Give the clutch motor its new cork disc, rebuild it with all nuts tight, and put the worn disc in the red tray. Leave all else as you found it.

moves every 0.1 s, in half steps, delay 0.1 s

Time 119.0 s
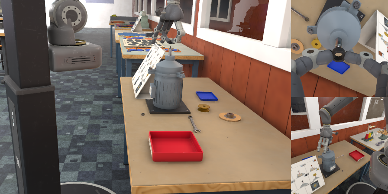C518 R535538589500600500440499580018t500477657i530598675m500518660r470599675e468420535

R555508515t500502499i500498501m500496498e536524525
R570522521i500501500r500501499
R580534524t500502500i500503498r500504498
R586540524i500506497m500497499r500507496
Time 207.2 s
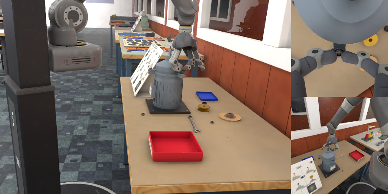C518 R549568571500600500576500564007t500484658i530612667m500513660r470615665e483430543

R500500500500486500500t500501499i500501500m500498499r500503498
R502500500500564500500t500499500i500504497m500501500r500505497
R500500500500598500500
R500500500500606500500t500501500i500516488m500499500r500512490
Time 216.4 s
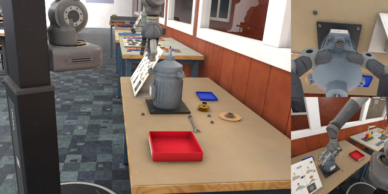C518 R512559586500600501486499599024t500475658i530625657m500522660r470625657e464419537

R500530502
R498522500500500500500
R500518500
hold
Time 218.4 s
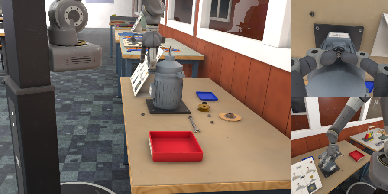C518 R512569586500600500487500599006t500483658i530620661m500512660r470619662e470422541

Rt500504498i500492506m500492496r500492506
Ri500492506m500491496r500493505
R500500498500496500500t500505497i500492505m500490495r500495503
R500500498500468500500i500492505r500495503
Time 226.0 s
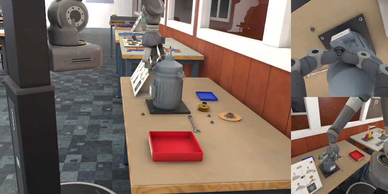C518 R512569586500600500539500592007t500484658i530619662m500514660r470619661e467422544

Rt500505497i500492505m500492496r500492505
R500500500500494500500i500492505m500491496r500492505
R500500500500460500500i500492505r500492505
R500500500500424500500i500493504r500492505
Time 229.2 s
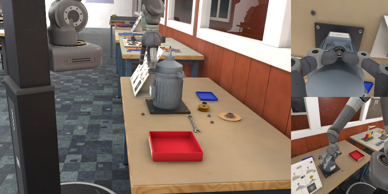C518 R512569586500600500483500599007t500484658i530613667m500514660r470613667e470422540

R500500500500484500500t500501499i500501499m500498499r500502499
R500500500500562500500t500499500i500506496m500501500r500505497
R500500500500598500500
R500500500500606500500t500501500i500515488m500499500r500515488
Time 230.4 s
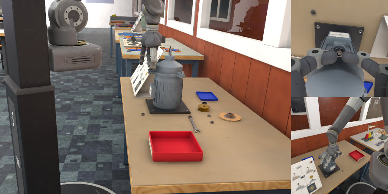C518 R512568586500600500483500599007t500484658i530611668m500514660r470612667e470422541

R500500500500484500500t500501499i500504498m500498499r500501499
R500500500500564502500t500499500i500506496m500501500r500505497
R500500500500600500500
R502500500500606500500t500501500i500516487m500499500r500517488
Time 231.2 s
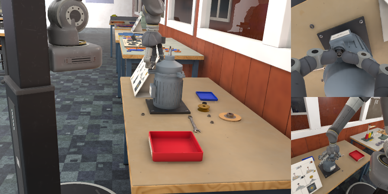C518 R512569586500600500536500593007t500484658i530621660m500514660r470621660e467422544

R500500498500400500500i500492506r500492506
R500500500500394500500t500505497i500492506m500492496r500492506
R500500500500394500500i500492505r500492505
R500500500500410500500t500504498i500495503m500494497r500495503
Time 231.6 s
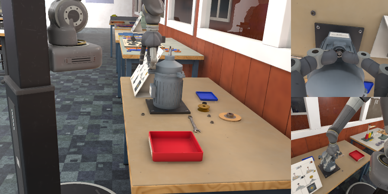C518 R512568586500600500473500596007t500484658i530612667m500514660r470612668e470422540

R500500500500484500500t500501499i500501499m500498499r500501499
R500500500500564500500t500499500i500506496m500501500r500506496
R502500500500598500500
R502500500500606500500t500501500i500515488m500499500r500515488
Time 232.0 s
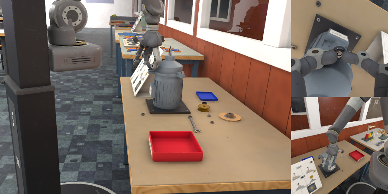C518 R512568586500600500460500591006t500484658i530609669m500514660r470609669e471422540

R500500500500608500500t500503499i500511492m500496498r500511491
R500500500500592500500t500504498i500503498m500494497r500503497
R500500500500516500500i500493506r500492506
R500500500500434500500t500504498i500492506m500493497r500492506
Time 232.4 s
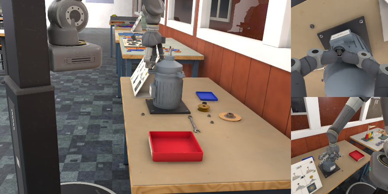C518 R512568586500600500536501593007t500484658i530621660m500514660r470620660e468422543

R500500500502398500500t500505497i500493505r500492506
R498500500500394500500i500495504m500492496r500492505
R498500500500394500500i500499501r500492505
R498500500500410500500t500504498i500501499m500494497r500495503e509502489
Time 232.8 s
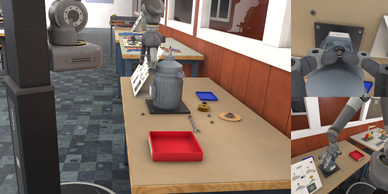C518 R512568586500600500473500596007t500484658i530608670m500514660r470610668e470422540

R498500500500484500500t500501499m500498499r500502499
R500500500500564500500t500499500m500501500r500505497
R500500500500600500500r500505497
R500500500500604500500t500501500i500515489m500499500r500516488
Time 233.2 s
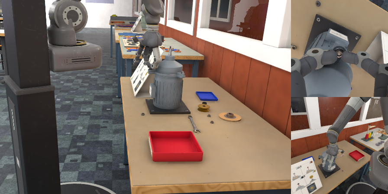C518 R512568586500600500460500592006t500484658i530609670m500513660r470608669e470422540

R502500500500600500500t500503498i500513490m500496498r500512491
R502500500500590500500t500504498i500505496m500494498r500504497
R502500500500554500500i500499501m500494497r500493505
R500500500500518500500i500497502m500493497
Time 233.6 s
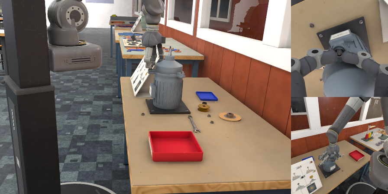C518 R512568586500600500534500594007t500484658i530618663m500514660r470621660e467422544

Rt500505498i500498502r500492506
Rt500505497i500495503m500492496r500492505
R500500500500492500500i500492505r500492505
R500500500500460500500i500492505r500492505
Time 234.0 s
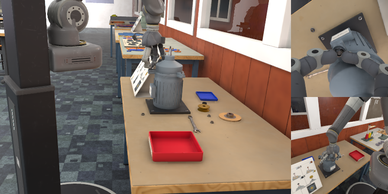C518 R512568586500600500542500591007t500484658i530614666m500514660r470613666e467422544

R500500500500424500500i500492505r500492505
R500500500500404500500i500492505r500492505
R500500500500396500500r500491504
R500500498500396500500
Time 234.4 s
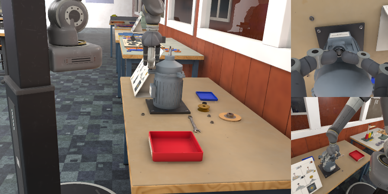C518 R512568586500600500493500600007t500484658i530604672m500514660r470602673e469422541

R500500498500410500500t500504498m500494497r500498501
R500500500500484500500t500501499i500501499m500498499r500503499
R500500500500564500500t500499500i500502499m500501500r500505498
R500500500500600500500
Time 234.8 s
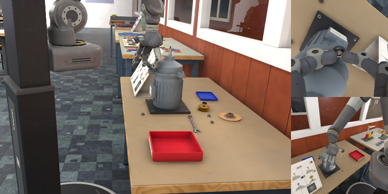C518 R512568586500600500444500583007t500484658i530600674m500514660r470598675e471422539

R500500500500606500500t500501500i500524483m500499500r500526483
R500500500500608500500t500502499i500521485m500496499r500523485
R502500500500594500500t500504499i500511492m500494498r500513491
R500500500500516500500t500504498m500494497r500495503
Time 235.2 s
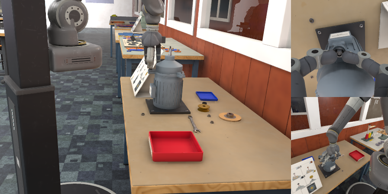C518 R512568586500600500520500598008t500484658i530618663m500514660r470617663e468422543

R500500500500434500500i500493505m500494497r500492506
R498500500500398500500t500505497i500492506m500493496r500492506
R498500500500392500500i500492506m500492496r500492505
R498500500500394502500i500492505r500492505
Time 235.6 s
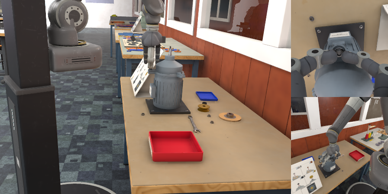C518 R512568586500600500493500600007t500484658i530615665m500514660r470613666e469422541

R498500500500410502500t500504498i500495503m500494497r500495503
R498500500500486500500t500501499i500501499m500498499r500502499
R500500500500564500500t500499500i500506496m500501500r500505497
R500500500500598500500r500505497
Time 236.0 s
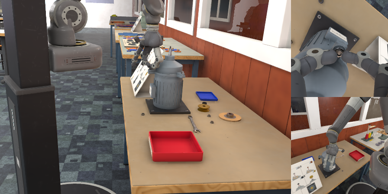C518 R512568586500600500445500583007t500484658i530607670m500514660r470606670e472422539

R502500500500606500500t500501500i500515489m500499500r500516488
R502500498500608500500t500503498i500510492m500495498r500512491
R502500500500592498500t500504498i500502499r500504497
R500500500500516500500i500496503m500493497r500493505
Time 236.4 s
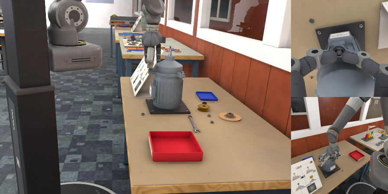C518 R512568586500600500520500598008t500483658i530622660m500514660r470620661e468422542

R498500500500434500500t500504498i500496503
R498500500500400500500t500505497i500496503m500493496r500492506
R498500498500394500500i500496503m500492496r500492505
R498500498500394500500i500497502r500492505
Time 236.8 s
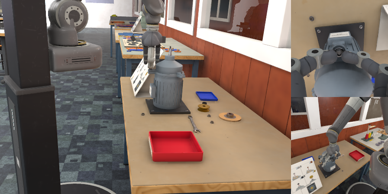C518 R512568586500600500504500600007t500484658i530613666m500514660r470614665e469422541

R498500500500410500500t500504498i500499501m500494497r500495503e509502489
R500500498500484500500t500501499i500501499m500498499r500502499
R500500500500564500500t500499500i500503498m500501500r500505497
R500500500500598500500i500503498r500505497
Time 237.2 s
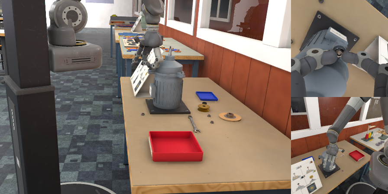C518 R512568586500600500444500583007t500484658i530609670m500514660r470607670e471422539

R502500500500606500500t500501500i500515488m500499500r500516488
R502500500500608500500t500503499i500512490m500495498r500511491
R502500500500592500500i500506495r500503498
R500500500500514500500t500504498i500498502m500494497r500494505
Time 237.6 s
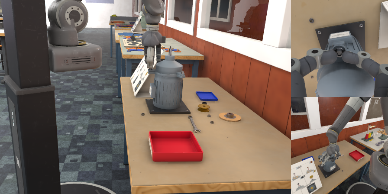C518 R512568586500600500521500598008t500484658i530620661m500514660r470620661e468422543

R498500500500434500500i500492506m500494497r500492506
R498500500500400500500t500505498i500492506m500493497r500492506
R498500500500394500500t500505497i500492506m500492496r500492505
R498500500500394500500i500492505r500492505
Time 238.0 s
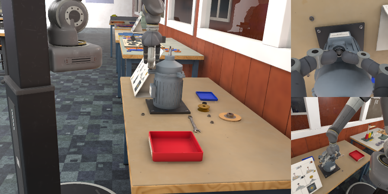C518 R512568586500600500503500600007t500484658i530616664m500514660r470614666e469422541

R498500500500410500500t500504498i500495503m500494497r500495503
R498500500500484500500t500501499i500501499m500498499r500501499
R500500500500564500500t500499500i500506496m500501500r500505497
R500500500500598500500
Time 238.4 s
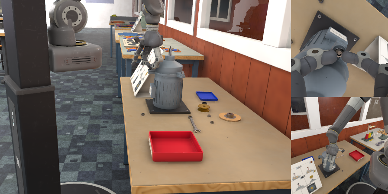C518 R512568586500600500444500583007t500484658i530608669m500513660r470607670e471422539

R502500500500606500500t500501500i500514489m500499500r500516488
R502500500500608500500t500503498i500509493m500496498r500511491
R502500498500592500500t500504498i500501499m500494497r500503497
R500500500500516500500i500493505r500493505
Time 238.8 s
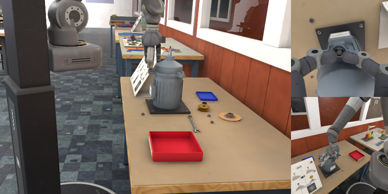C518 R512568586500600500520500598008t500483658i530621660m500514660r470620661e468422543

R500500500500434500500t500504498i500492506m500493497
R498500500500400500500t500505498i500492506r500493505
R498500500500394500500i500492505m500492496r500492505
R498500500500394500500i500492505r500492505
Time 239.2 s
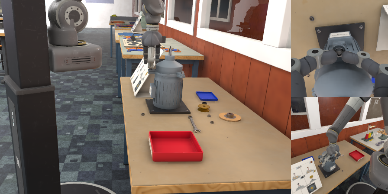C518 R512568586500600500503500600007t500484658i530614665m500514660r470614665e469422541

R498500498500410500500t500504498i500495503m500494497r500495503
R498500500500484502500t500501499i500502499m500498499r500502499
R498500500500564502500t500499500i500505497m500501500r500505497
R500500500500600500500
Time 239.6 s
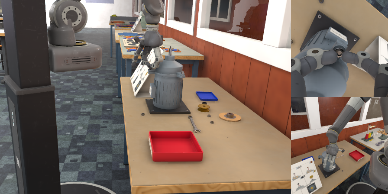C518 R512568586500600500444500583007t500484658i530607670m500514660r470607670e472422538

R502500500500606498500t500501500i500516488m500499500r500516488
R502500500500608500500t500503498i500512491m500495498r500512492
R502500500500592500500t500504498i500503498r500503498
R500500500500516500500i500494505m500494497r500492506
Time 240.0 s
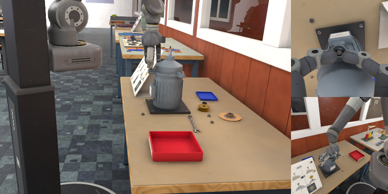C518 R512568586500600500521500598008t500484658i530620661m500514660r470620661e468422542

R500500500500434500500t500504498i500492506m500494497r500492506
R500500500500398500500t500505498i500492506m500493497r500492506
R498500500500392500500t500505497i500492505m500492496r500492505
R498500498500394500500i500492505r500492505
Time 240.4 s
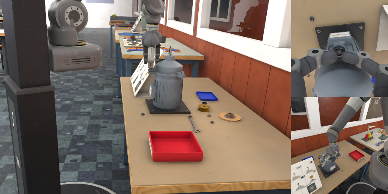C518 R512568586500600500493500600007t500484658i530613666m500514660r470613666e469422541

R500500498500410500500t500504498i500495503m500494497r500495503e511500489
R500500500500486500500t500501499i500502499m500498499r500502499
R500500500500564500500t500499500i500505497m500501500r500505497
R500500500500598500500i500505497r500505497
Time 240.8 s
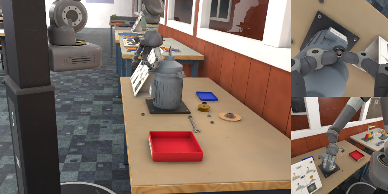C518 R512568586500600500440500580007t500484658i530607670m500514660r470606670e471422539

R502500500500606500500t500501500i500515488m500499500r500516488
R502500500500602500500t500503499i500511491m500495498r500512491
R500500500500590500500t500504498i500503498r500503498
R500500500500554500500i500493505m500494497
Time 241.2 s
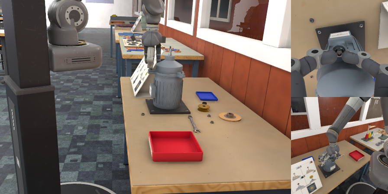C518 R512568586500600500519500598008t500484658i530620661m500514660r470620661e468422543

Rt500504498m500493497r500493506
Rt500505498i500492506r500493505
Rt500505497i500492505m500492496r500493505
R500500500500492500500i500492505r500494504
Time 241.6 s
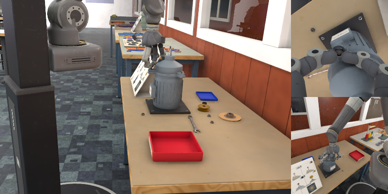C518 R512568586500600500542500591007t500484658i530613666m500514660r470615665e467422544

R500500500500460500500i500492505r500492505
R500500500500424500500i500492505r500493505
R500500500500404500500i500492505r500493504
R500500500500398500500
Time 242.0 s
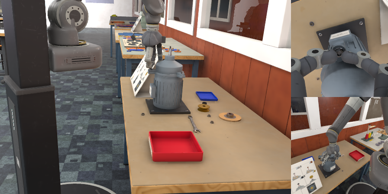C518 R512568586500600500512500599007t500484658i530604672m500514660r470607671e468422542

R500500500500396500500r500500499
R500500498500410500500t500504498i500499500m500494497r500501500
R500500500500484500500t500501499i500501499m500498499
R500500500500564500500t500499500i500502499m500501500
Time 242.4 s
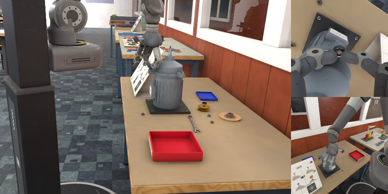C518 R512568586500600500446501584007t500484658i530598675m500514660r470603672e472422538

R500500500500600500500
R500500500500606500500t500501500i500526482m500499500r500520484
R500500500502608500500t500503499i500522485m500495498r500519485
R502500500502592500500t500504498i500513491m500494497r500513490
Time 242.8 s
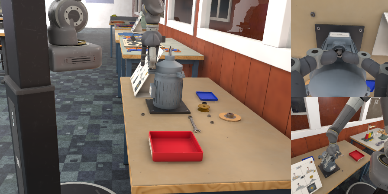C518 R512568586500600499499501600008t500483658i530604672m500514660r470607671e469422542

R500500500500516500500i500496503m500494497r500503497
R500500500500434500500t500505498i500492506m500493497r500499501
R498500500500398500500t500505497i500492506r500497502
R498500500500394500500i500492505m500492496r500497502
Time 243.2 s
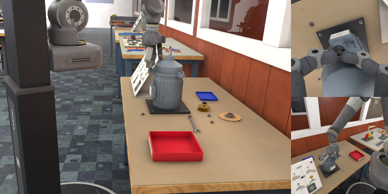C518 R512568586500600500514500599007t500484658i530615665m500514660r470613666e468422542

R498502500500394500500i500492505r500496503
R498500500500410500500t500504498i500495503m500494497
R498500500500484500500t500501499i500502499m500498499r500501500
R500502500500564500500t500499500i500505497m500501500
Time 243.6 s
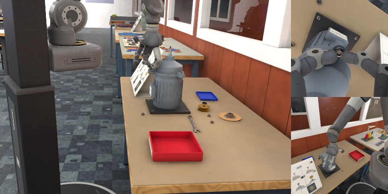C518 R512568586500600500446500584007t500484658i530607670m500514660r470611668e472422538

R500500500500598500500r500502498
R502500500500606500500t500501500i500516488m500499500r500514488
R502500500500608500500t500503498i500512491m500496498r500513490
R500500500500594500500t500504498i500504497m500494497r500510492
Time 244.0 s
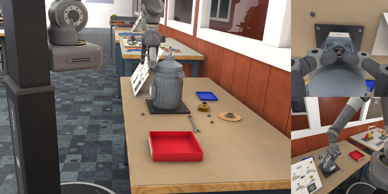C518 R512568586500600500489500599008t500483658i530611668m500514660r470610669e469422541

R500500500500516500500r500502498
R500500498500434500500t500504498i500494504m500494497r500496503
R500500498500398500500t500505498i500492506m500493497r500492506
R500500500500392500500i500492506r500492506
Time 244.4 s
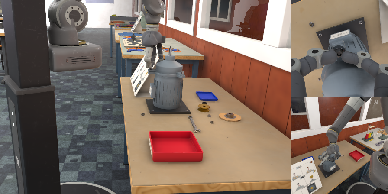C518 R512568586500600500514500599007t500484658i530617663m500514660r470618662e468422542

R500500500500394500500t500505497i500492505m500492496r500492506e513502487
R500500500500410500500t500504498i500495503m500494497r500495503
R500500500500484500500t500501499i500502499m500498499r500501499
R500500500500564500500t500499500i500506496m500501500r500505496
